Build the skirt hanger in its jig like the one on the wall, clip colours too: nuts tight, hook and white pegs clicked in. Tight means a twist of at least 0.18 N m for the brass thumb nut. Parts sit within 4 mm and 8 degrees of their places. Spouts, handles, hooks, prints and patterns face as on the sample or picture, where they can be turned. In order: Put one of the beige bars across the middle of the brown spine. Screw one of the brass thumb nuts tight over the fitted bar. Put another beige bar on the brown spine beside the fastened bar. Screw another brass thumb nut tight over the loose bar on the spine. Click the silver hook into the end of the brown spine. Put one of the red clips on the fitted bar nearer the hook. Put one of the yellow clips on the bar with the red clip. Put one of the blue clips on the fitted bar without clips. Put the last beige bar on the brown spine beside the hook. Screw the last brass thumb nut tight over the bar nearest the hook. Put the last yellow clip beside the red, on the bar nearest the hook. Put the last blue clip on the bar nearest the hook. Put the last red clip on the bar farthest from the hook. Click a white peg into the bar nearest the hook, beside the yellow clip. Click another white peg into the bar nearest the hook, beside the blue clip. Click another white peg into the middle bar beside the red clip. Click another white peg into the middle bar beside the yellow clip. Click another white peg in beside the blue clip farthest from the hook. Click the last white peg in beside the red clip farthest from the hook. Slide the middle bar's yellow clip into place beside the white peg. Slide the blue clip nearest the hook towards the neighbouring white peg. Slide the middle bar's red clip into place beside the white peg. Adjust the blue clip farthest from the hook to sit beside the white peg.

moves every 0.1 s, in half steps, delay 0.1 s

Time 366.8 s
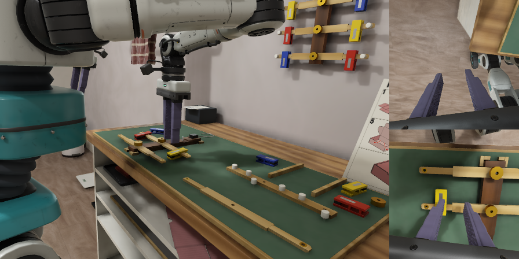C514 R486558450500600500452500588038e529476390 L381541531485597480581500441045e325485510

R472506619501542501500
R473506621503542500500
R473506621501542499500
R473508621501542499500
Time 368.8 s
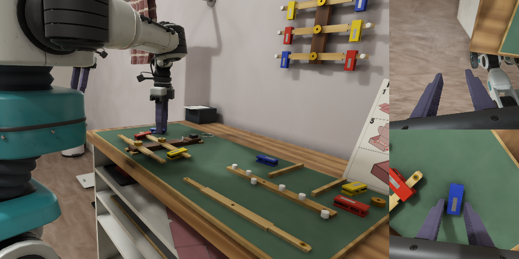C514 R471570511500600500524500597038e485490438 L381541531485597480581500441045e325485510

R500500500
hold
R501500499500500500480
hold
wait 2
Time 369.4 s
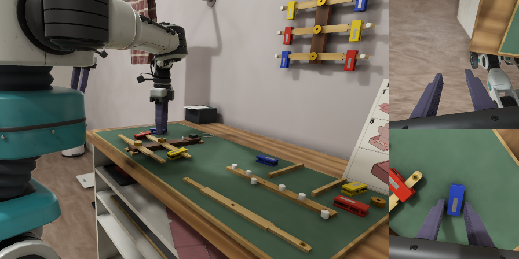C514 R471570511500600500524500597038e485491438 L381541531485597480581500441045e325485510

hold
hold
R500496500
R499472501500500500493
R496448498500504500500
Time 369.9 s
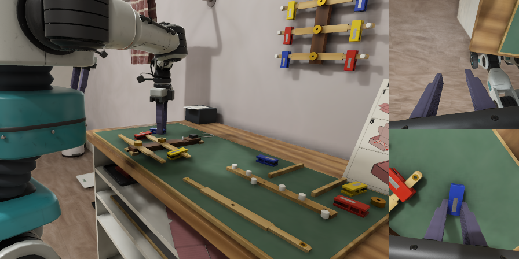C514 R471570511500600500524500597024e485491438 L381541531485597480581500441045e325485510

R482440489500526500500
R467446482500550500500
R457468477500562500500
R454492474499568501500
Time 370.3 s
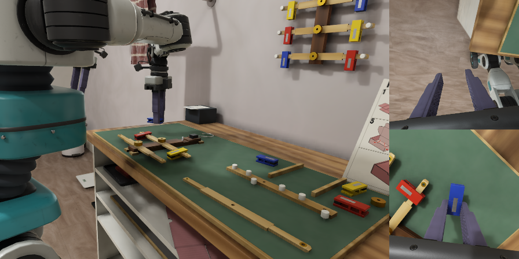C514 R468558509501600500543499590024e488483437 L381541531485597480581500441045e325485510

R453504473499570501500e504484496
R453504473500570500500
R453504473500572500500
R453504473501572501500
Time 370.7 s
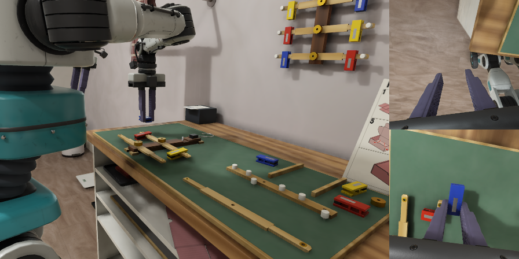C514 R457557503501600500582499557024e489479436 L381541531485597480581500441045e325485510

R453504473499570501500
R454504474499570501500
R453504476500570500500
R453504473500572500500
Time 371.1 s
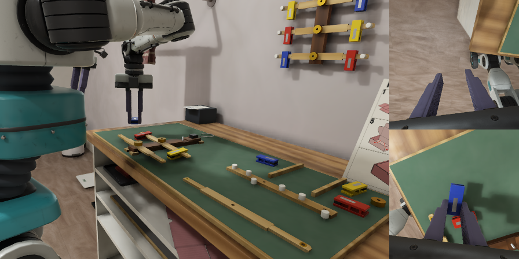C514 R447558497500600500600500506024e488477436 L381541531485597480581500441045e325485510

R453504473500572500500
R453502473500570500500
R454502474499570501500
R456504476499566501500
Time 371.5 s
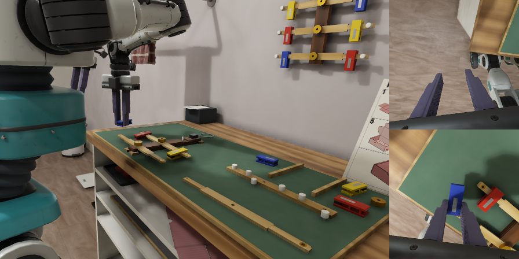C514 R436559491501600500589500454024e485474437 L381541531485597480581500441045e325485510

R462504480500554500500
R472502485500540500500
R486500491500522500500
hold
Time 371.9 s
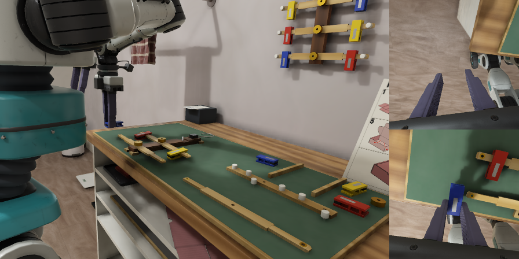C514 R428560486500600500563500422024e482472438 L381541531485597480581500441045e325485510

hold
R500522500500500500500
R501542499
R504540493
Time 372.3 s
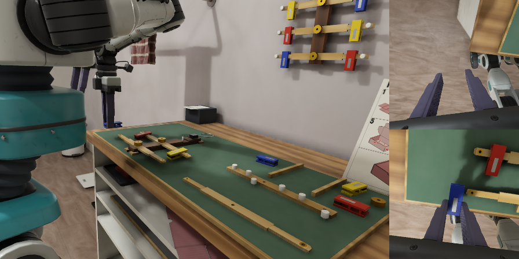C514 R428561486500600500560500420024e481472438 L381541531485597480581500441045e325485510

R509528489
R512516483
R518506478500502500500
R525500468
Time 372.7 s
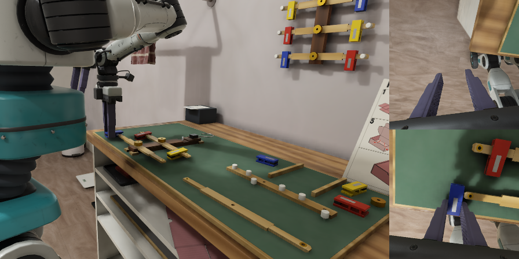C514 R430568484500600500560500420024e483475438 L381541531485597480581500441045e325485510

R531498457
R533498456e536478477
R528500460
R518500475
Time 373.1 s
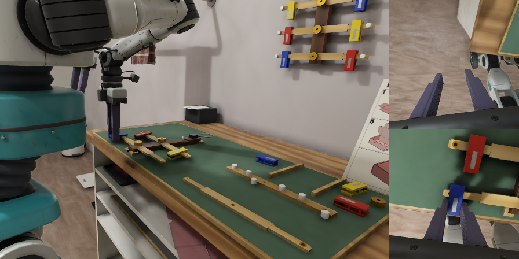C514 R436568475500600501560501420024e491471433 L381541531485597480581500441045e325485510

hold
hold
hold
R499500501500500500510
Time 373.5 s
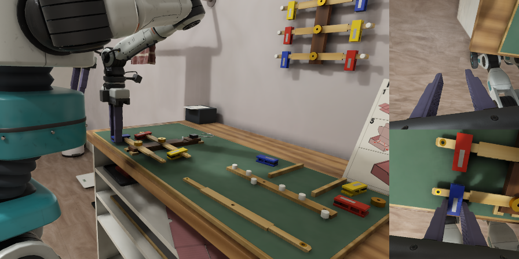C514 R438568472500600500560500420024e494470432 L381541531485597480581500441045e325485510

hold
hold
hold
R501486499
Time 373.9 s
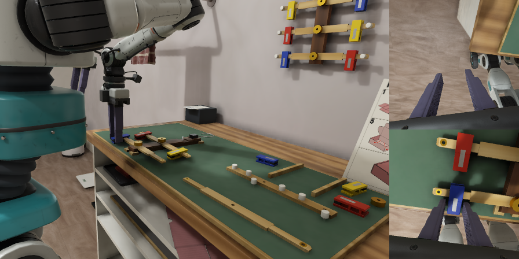C514 R438568472500600500560500420034e493470432 L381541531485597480581500441045e325485510

R504458496500502500500
R525444480500512500500
R561450451500528500500
R587470429500538500500
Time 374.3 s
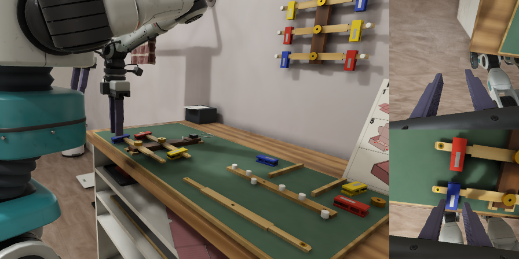C514 R440561470500600500556500417034e496465428 L381541531485597480581500441045e325485510

R598490420499544501500
R598500417497546500500
R596504413497548500500
R595506411499548499500e559486390
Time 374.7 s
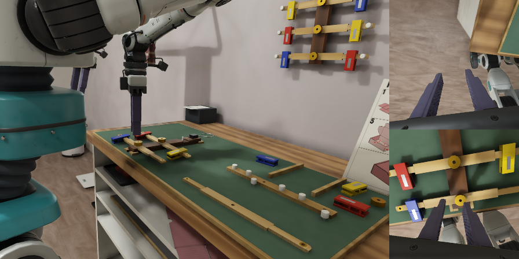C514 R461557454500600500527501404034e514459409 L381541531485597480581500441045e325485510

R594506407499548499500e551490381
R590504403499548499500e543504373
R585504401497548500500e539526357 L500500500
R581506399497546500500e535564341
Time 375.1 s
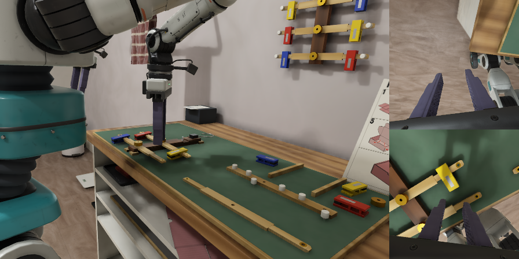C514 R481557434500600501491501400034e526458382 L381541531485597480581500441045e325485510

R583506395497546497500e516578335
R579506391497548497500e487572331
R575504389497548500500e461578329
R569504389497546500500e438596339
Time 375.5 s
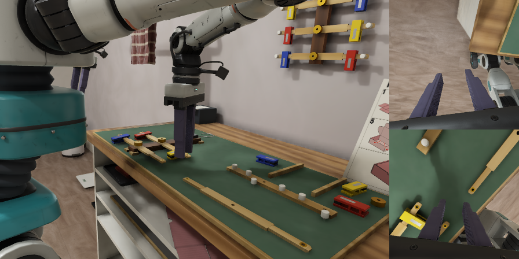C514 R499558412500600501456501410034e529473344 L381541531485597480581500441045e325485510

R566506389497546500500e419602357
R559506399496542498500e415580391
R547506415494534497500e429546427
R532504446496520498500e455528460
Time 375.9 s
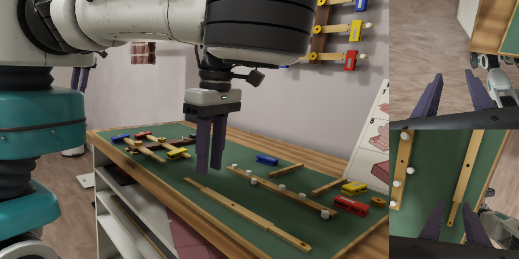C514 R513559389499600502429500430034e512494313 L381541531485597480581500441045e325485510

R515502475496508498500e483514488
Re500502500
R501500499499500499500
hold
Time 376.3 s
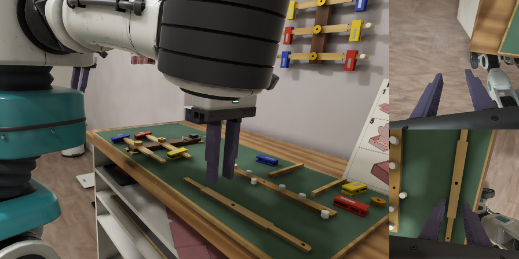C514 R517560382500600500422500437034e506498307 L381541531485597480581500441045e325485510

hold
R501524501
R501548501
R500550500
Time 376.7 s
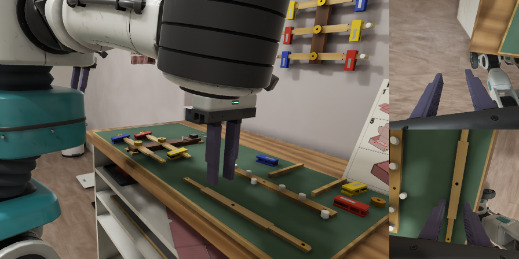C514 R517561382500600500422500437034e506497308 L381541531485597480581500441045e325485510

R500540500
R500522500
hold
hold
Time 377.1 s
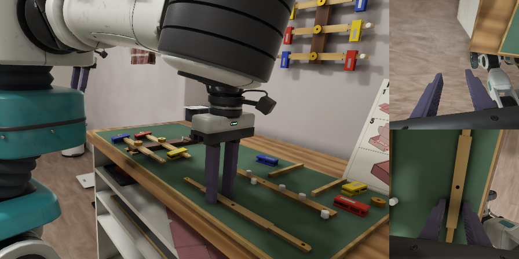C514 R517570382500600500422500437034e507496308 L381541531485597480581500441045e325485510

R500500500500500500466
hold
hold
hold
hold
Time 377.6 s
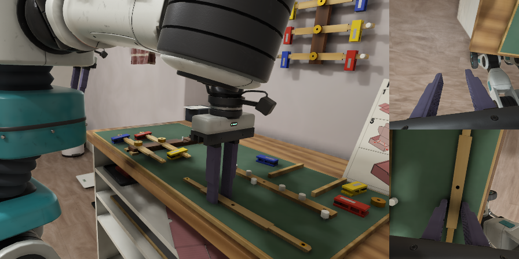C514 R517570382500600500422500437021e507496308 L381541531485597480581500441045e325485510

hold
R500496500
R500474500
R497450506
R490440536
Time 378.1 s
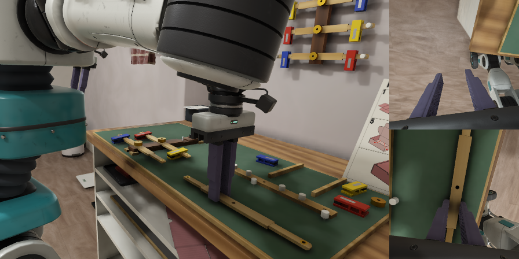C514 R517568382500600500422500437020e506496308 L381541531485597480581500441045e325485510

R481444570
R475464597
R472486611500502500500
R468500615
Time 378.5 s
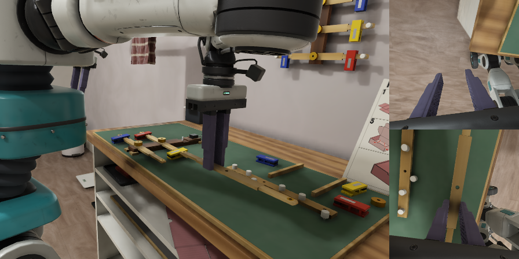C514 R513557395500600499422500437020e519487321 L381541531485597480581500441045e325485510

R468504618
R469504616
R469504616504498502500
R469504616504494502500e504476627
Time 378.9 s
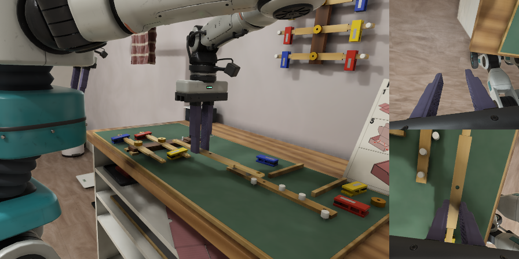C514 R506557421500600498422499438020e531474353 L381541531485597480580500441045e325485510

R471504618503490500500e493480627
R471502618503492500500e483490623
R469502616503496500500
R471504618
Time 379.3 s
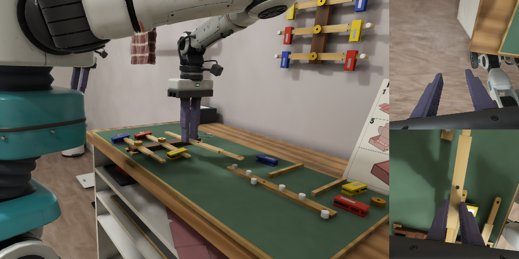C514 R499557446500600499425499433020e530470381 L381541531485597480581500441045e325485510

R471504618503502500500
R473504615503508500500
R474504609503510500500
R480502590501510499500
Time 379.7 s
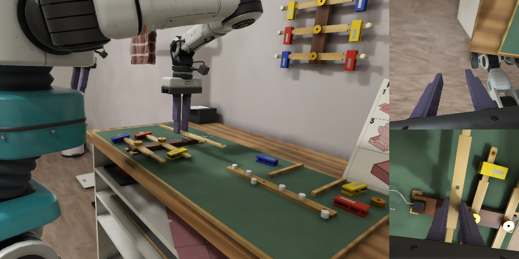C514 R492558469500600499425499434020e521472405 L381541531485597480581500441045e325485510

R486502565501510499500
R496502534
hold
hold
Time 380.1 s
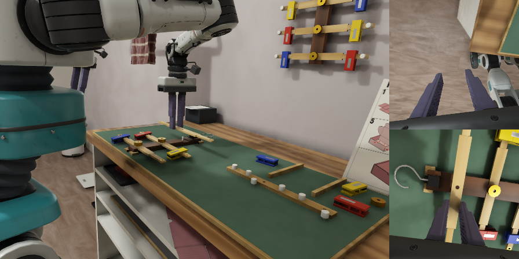C514 R487558486500600499420499440020e512475418 L381541531485597480580500441045e325485510

hold
hold
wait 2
R503500500
hold
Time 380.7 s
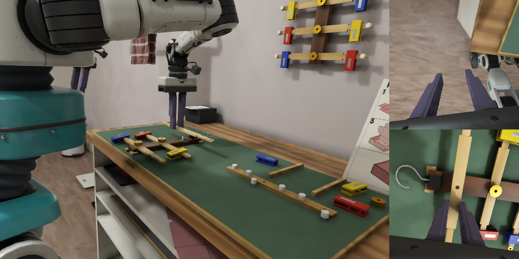C514 R488558486500600500420500440020e513475417 L381541531485597480581500441045e325485510

hold
hold
R500516500
R499530499
R499530499
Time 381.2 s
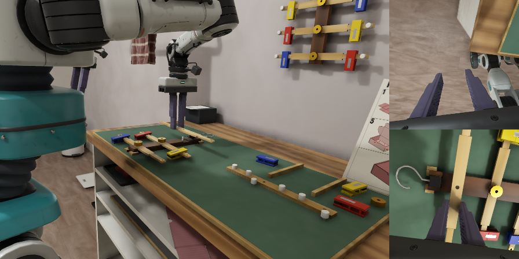C514 R488560486500600500420500440020e513476417 L381541531485597480581500441045e325485510

R500520500
R500510500
hold
hold
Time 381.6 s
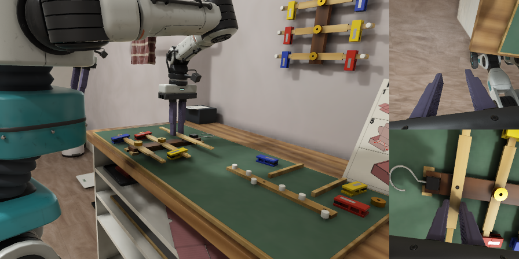C514 R488564486500600500420500440020e513478418 L381541531485597480581500441045e325485510

hold
R500510500
R500518500
R500514500
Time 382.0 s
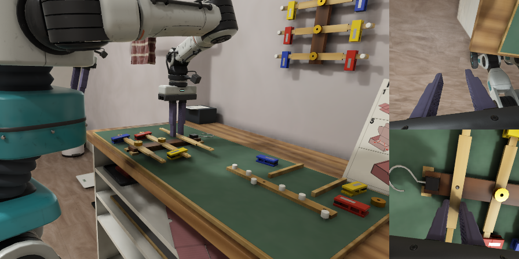C514 R488566486500600500420500440020e513479418 L381541531485597480581500441045e325485510

hold
hold
R500500500500500500518
hold
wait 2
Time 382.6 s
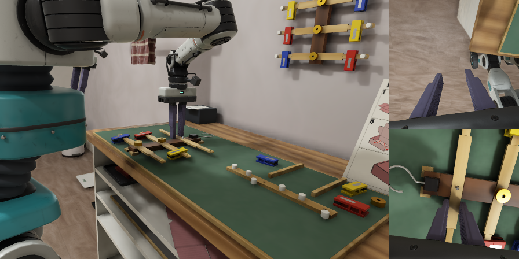C514 R488567486500600500420500440020e513480418 L381541531485597480581500441045e325485510

hold
hold
R501496499
R503476497500498500500
R510454490500492500500
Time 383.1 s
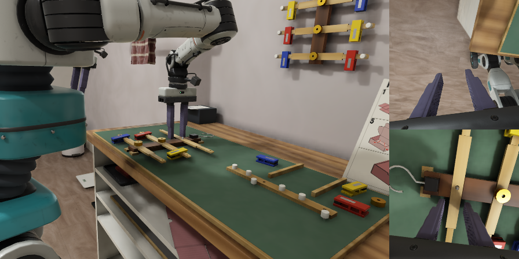C514 R488567486500600500420500440038e513479418 L381541531485597480581500441045e325485510

R537450466500472500500
R564458440500452500500
R580478425500440500500
R585496418499436501500e548494411
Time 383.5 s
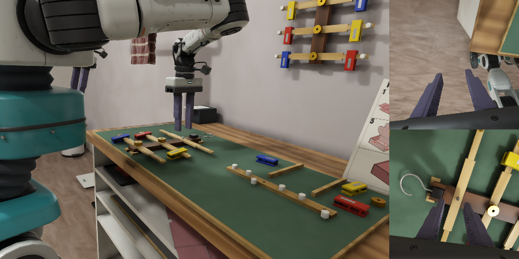C514 R496557479500600500434500425038e519474409 L381541531485597480581500441045e325485510

R586502417499434501500
R589502417500434500500
R589504417499434499500
R586504417499434499500
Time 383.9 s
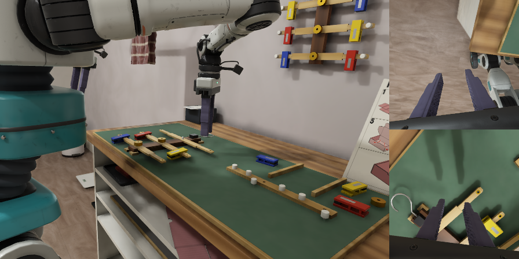C514 R515557461500600501478501402038e529474388 L381541531485597480581500441045e325485510

R585504418499434499500
R588504418499434499500
R586502417499434501500
R586502417499434501500e498508428
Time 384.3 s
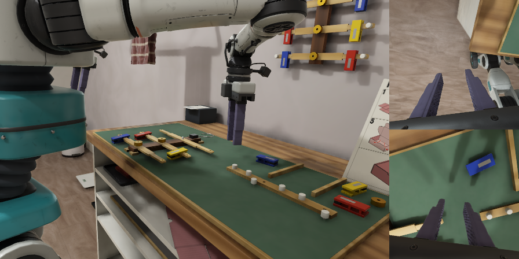C514 R535557442500600500528500404038e533478368 L381541531485597480581500441045e325485510

R588502418499434499500e495506436
R588502418500434497500e493508443
R589504417499434499500
R588504418500432500500
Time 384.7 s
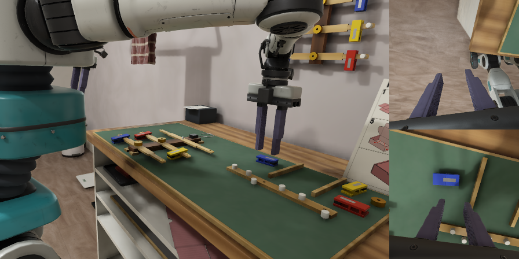C514 R554558424500600500571500429038e532480353 L381541531485597480581500441045e325485510

R588502418500432500500
R586502417499434499500
R586504417499434499500
R588504418500434497500
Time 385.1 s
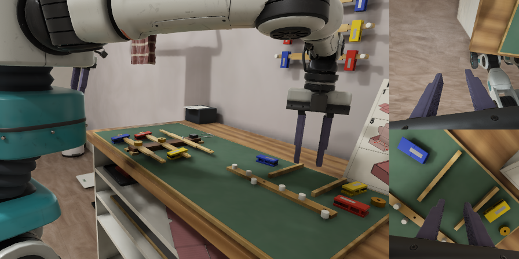C514 R574559406499600500596501472038e531482345 L381541531485597480581500441045e325485510

R586502419500434497500
R582502424499436499500e505500520
R566502439499448499500e509500527
R550502456499462499500e506504527
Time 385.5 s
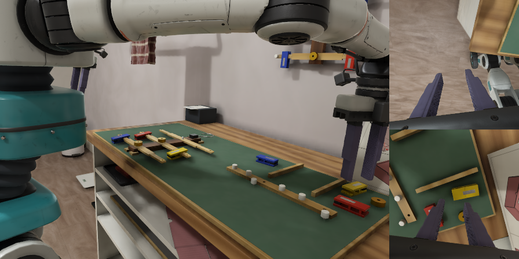C514 R593559388499600500598500521038e531484346 L381541531485597480581500441045e325485510

R526500478499478499500e504500519
R509500495e500496506
Re499500499
hold
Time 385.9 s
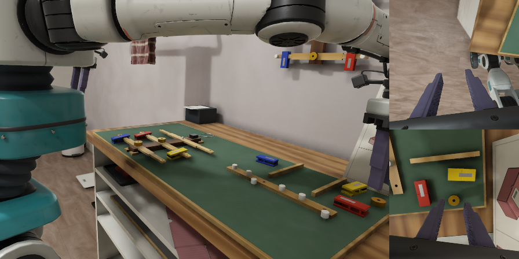C514 R600559382500600500592500538038e532484350 L381541531485597480581500441045e325485510

hold
hold
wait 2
R499500501
hold
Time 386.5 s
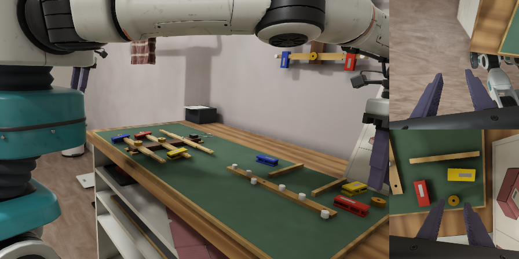C514 R600559382500600500592500538038e532484350 L381541531485597480581500441045e325485510

hold
hold
R500522500500502500500
R499544499
R500548500500502500500
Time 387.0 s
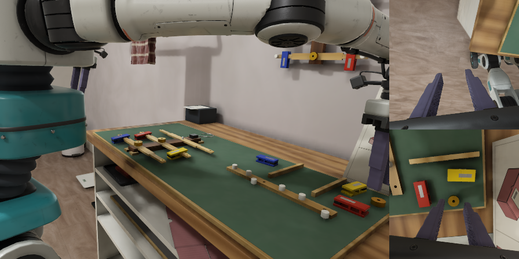C514 R599561382500600500593500538038e532485350 L381541531485597480581500441045e325485510

R500538500
R500520500
hold
hold
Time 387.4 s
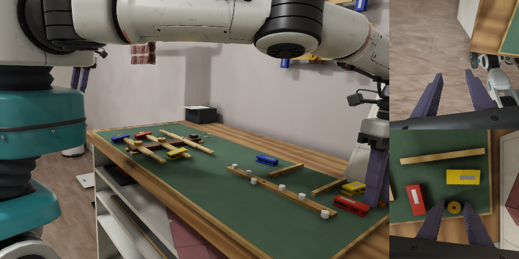C514 R599569382500600500593500537038e532488351 L381541531485597480581500441045e325485510

R500500500500500500462
hold
hold
hold
hold
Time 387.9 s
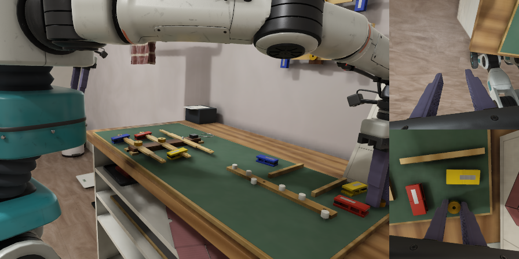C514 R599569382500600500593500537024e532488351 L381541531485597480581500441045e325485510

hold
R500494500
R500472500
R494446505500496500500
R471432527501478501500
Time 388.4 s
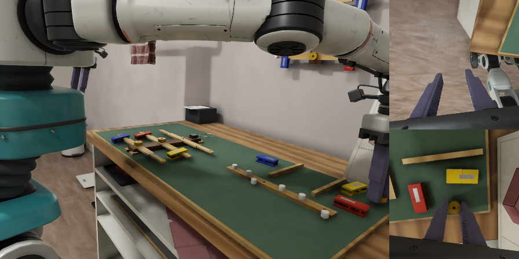C514 R599565382500600500593500537024e532487350 L381541531485597480581500441045e325485510

R444432552501456501500
R423456570500440500500
R411482580499432501500
R408498586499428501500e499494499
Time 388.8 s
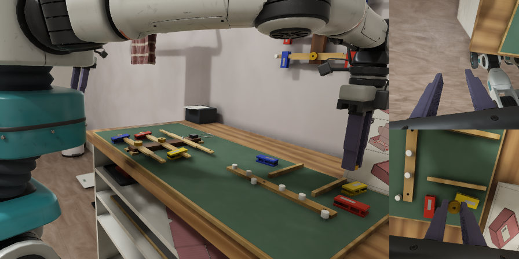C514 R586554394501600500574499568024e530482344 L381541531485597480581500441045e325485510

R406502587500428503500e502492511
R406502587500428503500e505488523
R406500587501428501500
R406500587501428501500
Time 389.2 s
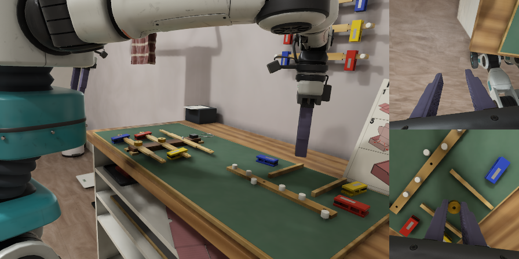C514 R565553413501600500527500596024e531480346 L381541531485597480581500441045e325485510

R407500585500428503500
R408500586500428503500
R408500586501428501500
R408500586501430501500e505490572
